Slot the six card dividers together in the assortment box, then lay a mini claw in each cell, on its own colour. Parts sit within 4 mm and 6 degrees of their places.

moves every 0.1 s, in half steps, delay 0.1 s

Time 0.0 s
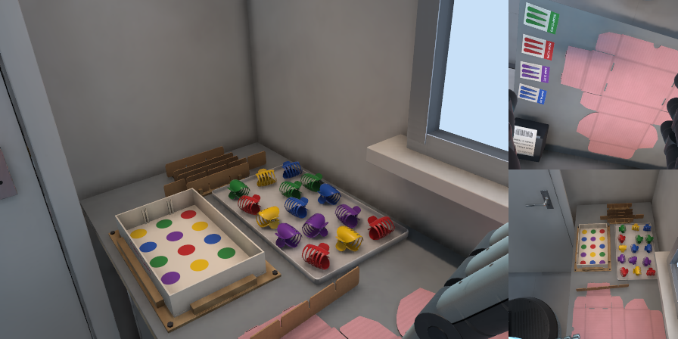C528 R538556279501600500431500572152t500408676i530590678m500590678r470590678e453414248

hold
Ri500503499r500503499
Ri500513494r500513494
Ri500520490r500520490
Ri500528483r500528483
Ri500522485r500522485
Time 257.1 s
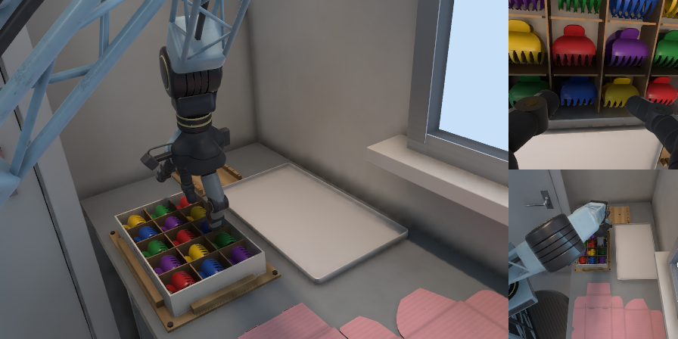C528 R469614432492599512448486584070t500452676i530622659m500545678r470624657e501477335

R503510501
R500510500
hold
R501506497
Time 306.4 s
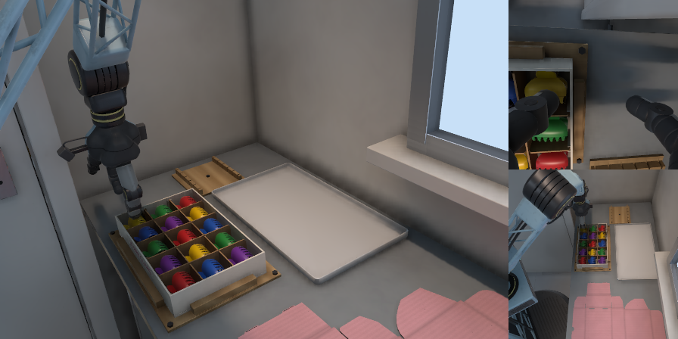C528 R425615450493599512448486584070t500452677i530623659m500545678r470624657e474472364

R500498500
R501488497
R505478493
R527474469496500497500
R552478443494500496500e517474449
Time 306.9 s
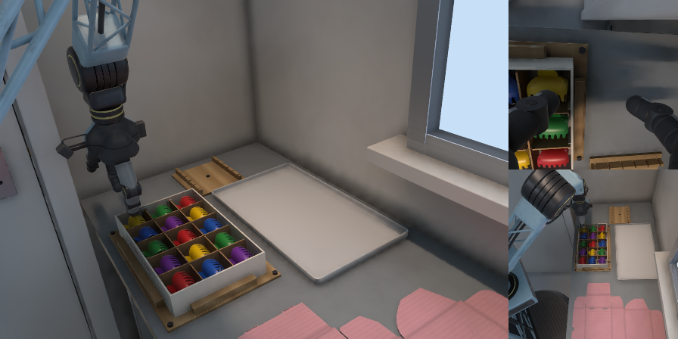C528 R425612449493599512448486584069t500452676i530623659m500545678r470624657e474471363

R569486418491500496500e523472435
R580494406490500494500e522472428
R585500401487500493500e518474428
R580500406487500493500e512476436
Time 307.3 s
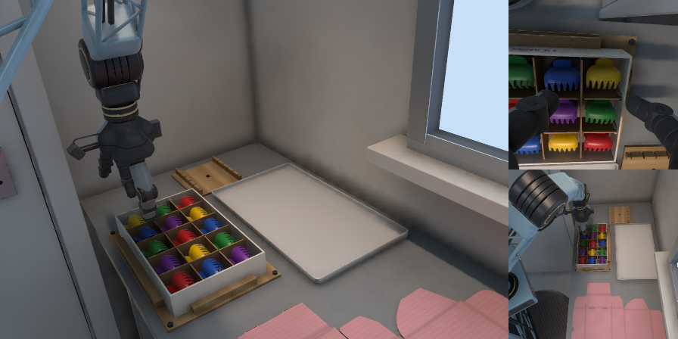C528 R438609434496600507447492585069t500452676i530623659m500545678r470624657e477465350

R559500430491500496500e508484453
R535500458494500496500e503490471
R515500481
hold
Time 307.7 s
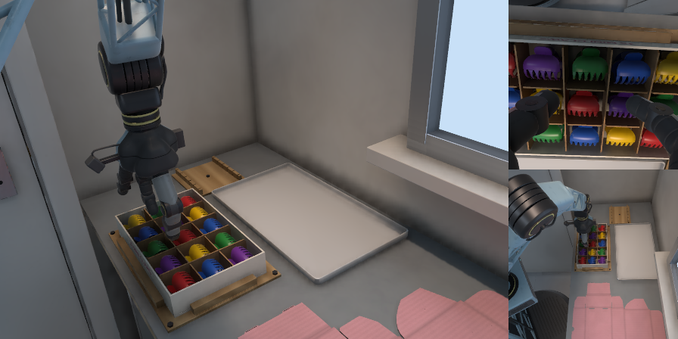C528 R451609419499600501447499585069t500452676i530623659m500545678r470624657e479461339

hold
hold
R489500510503500501500
R476502519506500504500
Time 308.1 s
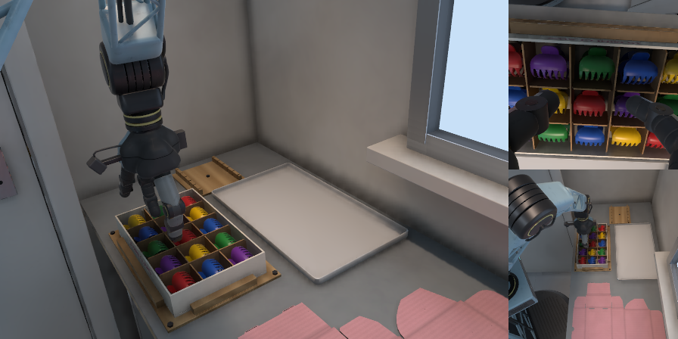C528 R451609418500600500447500585069t500452676i530623659m500545678r470624657e479461339

R457506535513500509500
R447514545517500512500
R455520536513500509500
R473522522509500504500
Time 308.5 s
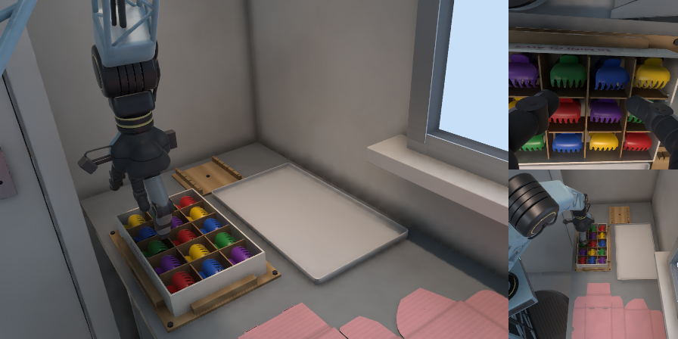C528 R444611425495600508448491585069t500452676i530623659m500545678r470624657e479462342

R490516507
R498510501
R502506499
R501504497
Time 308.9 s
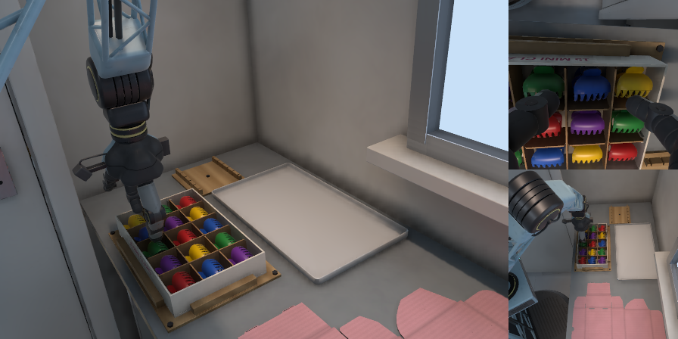C528 R440614428493599512448486584069t500452676i530623659m500545678r470624657e478463345

R501506497
R501506497
R500506496
R501506493t500499500
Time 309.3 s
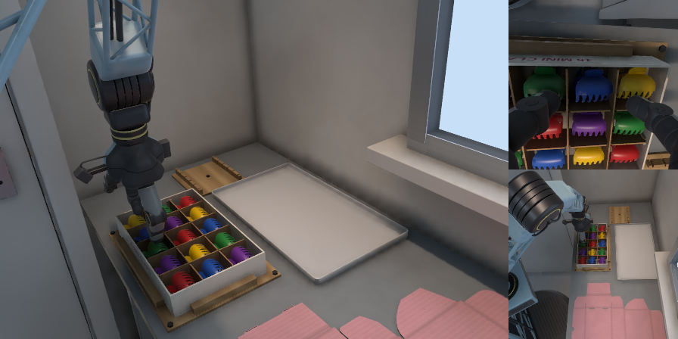C528 R440615427493599512448487584069t500453676i530623659m500545678r470624657e478463346

R499506494
Rt500498500
R496504497t500497500
R496502497
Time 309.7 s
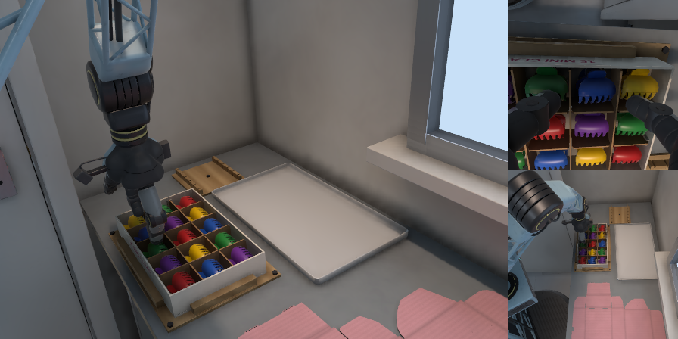C528 R441615426494599511448487584068t500454676i530623659m500545678r470624657e478463346

R496502496t500497500
R496500497
R496498497
R496496497
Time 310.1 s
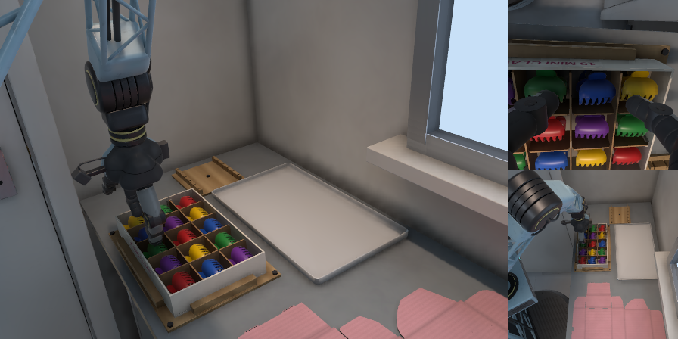C528 R440615426493599511448487584070t500452676i530623659m500545678r470624657e478463345

R497494499e508502494
R496492506t500501500e508504498
R488494533
R475496557
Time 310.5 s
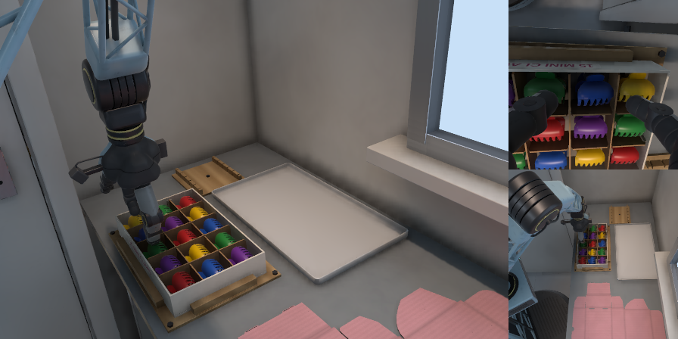C528 R439614426493599512448486584071t500451676i530623659m500545678r470624657e478463345

R470500569
R474502560
R485504537
R494506514
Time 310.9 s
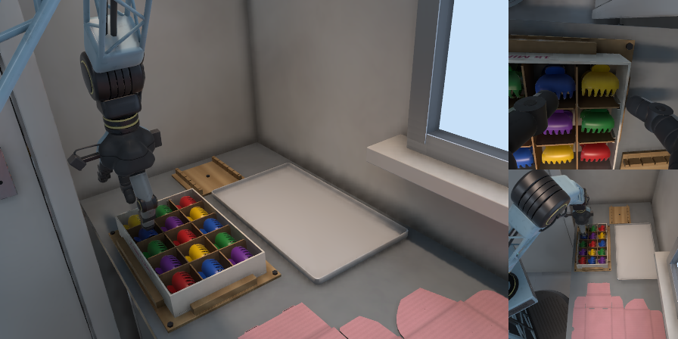C528 R434614438493599511448487584070t500451676i530623659m500545678r470624657e477467354

R502504499
R502504495
R503506496
R502506499
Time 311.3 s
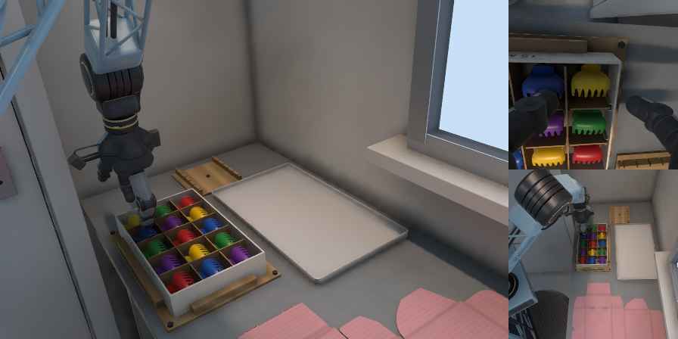C528 R433615440493599512448486584070t500452676i530623659m500545678r470624657e477468356

R502504495
R503504492
R501504493t500500501
R498504496
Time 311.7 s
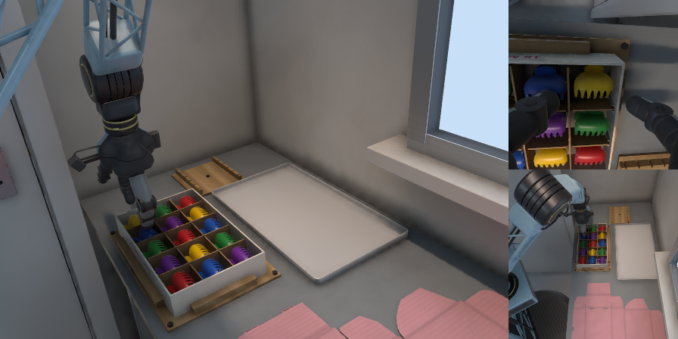C528 R434615439493599511448487584069t500453675i530623659m500545678r470624657e477468355

R496502497
Rt500499501
R498502496
R498500496t500498500
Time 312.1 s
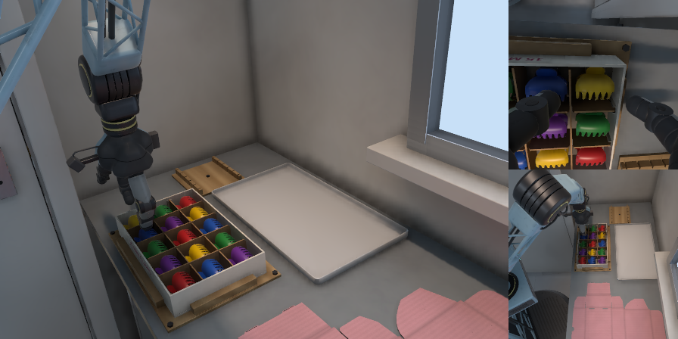C528 R433615438493599511448487584068t500453676i530623659m500545678r470624657e477467355

R498500496
R498498496
hold
hold
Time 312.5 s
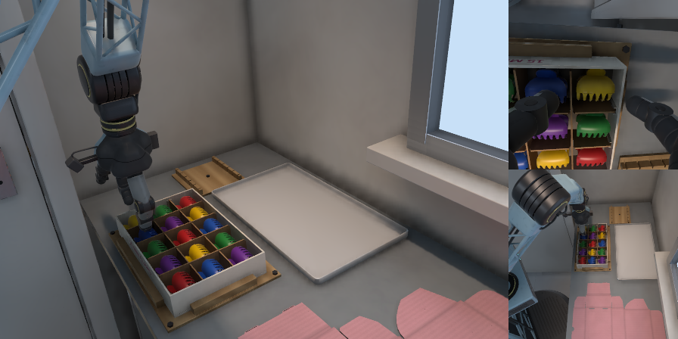C528 R433615438493599512448487584070t500452676i530623659m500545678r470624657e476467355

Rt500501500
hold
hold
R499488498
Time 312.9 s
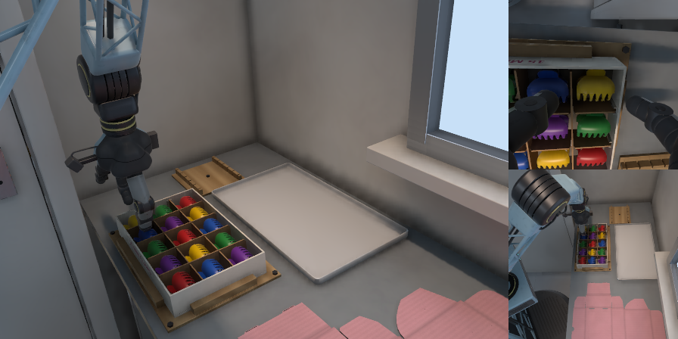C528 R433615438493599512448486584070t500452676i530623659m500545678r470624657e476467354

R505478493
R528474470495500498500e510486466
R552478447490500494500e515484454
R571486428487500491500
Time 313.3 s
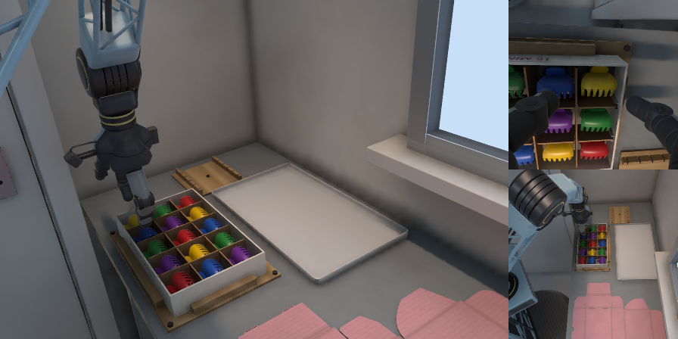C528 R435611435494599511448488584069t500452676i530623659m500545678r470624657e477465351

R576494419485500492500
R561500435487500493500
R538500460491500496500
R514500484
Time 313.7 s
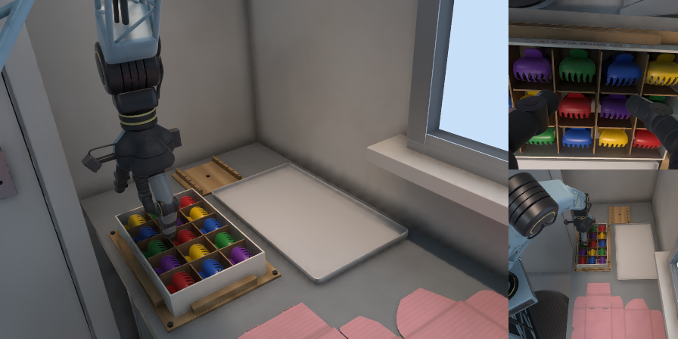C528 R449609420499600502447498585069t500452676i530623659m500545678r470624657e479461340

R504500496
hold
R500500500
R499500503
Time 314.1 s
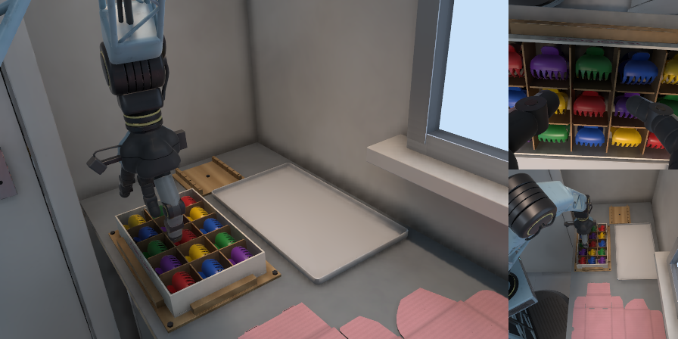C528 R451609418500600500447500585069t500452676i530623659m500545678r470624657e479460339

R490500512503500501500
R479500524504500503500
R458500550507500505500e502516530
R440502573513500507500e500522545
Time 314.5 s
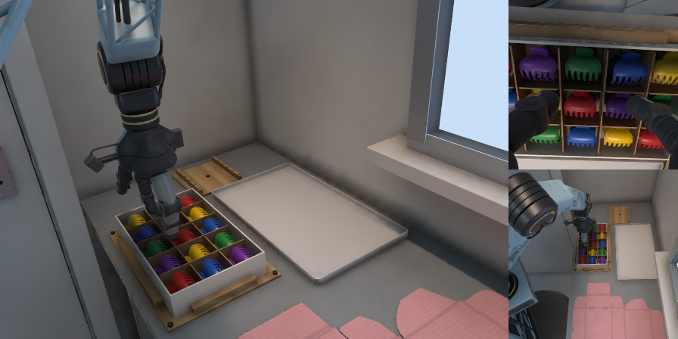C528 R449609422499600502447498585069t500452676i530623659m500545678r470624657e479461341

R431506582514500506500e496524554
R435512575513500507500e492524555
R455518554510500506500e493522544
R476522528
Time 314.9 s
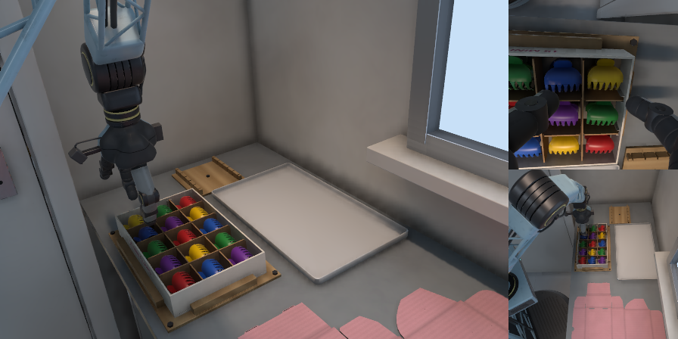C528 R435611438494599510448488585069t500452676i530623659m500545678r470624657e478466351

R493518508
R499510503
R502506499
R503504496
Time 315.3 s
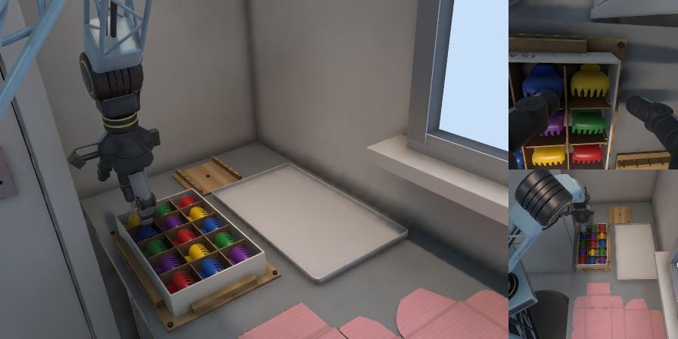C528 R433614440493599511448487584069t500452676i530623659m500545678r470624657e477468356

R501506497
R501504497
R500504496
R501504493t500499500
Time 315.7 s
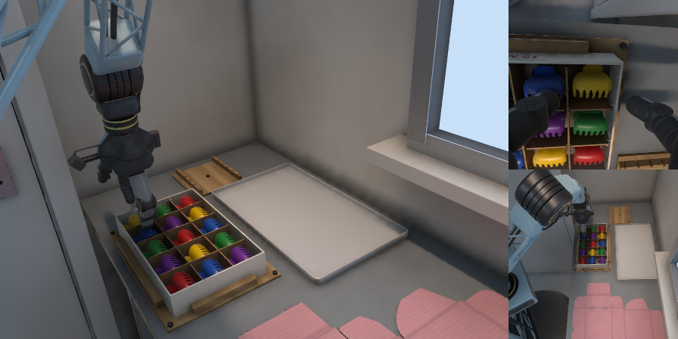C528 R433615439493599511448487584069t500453676i530623659m500545678r470624657e477468356

hold
R498504496
R496502497
hold
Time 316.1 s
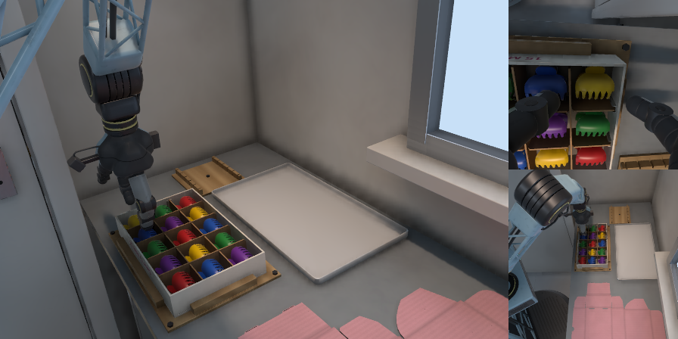C528 R433615438493599511448487584069t500453676i530623659m500545678r470624657e477468356

R498500496
Rt500498500
R498498496
R499496498
